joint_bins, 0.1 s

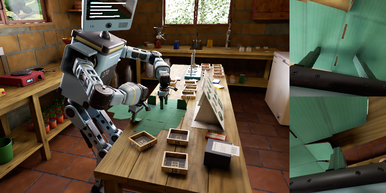R joints 90 48 -91 119 -99 84 82, 341 -196 790, -27 3 -96, -21 -98 2, 0. L joints 101 26 -100 94 75 -74 -118, 486 104 775, 0 0 -100, -15 -99 0, 90. Torso joints 422. Base. Camera 713 -1303 1406, -24 90 -37, 97 25 -2

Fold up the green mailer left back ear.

131 125 130 128 133 131 128 0 128 128 128 128 128 128 128 208 128 128 128 128
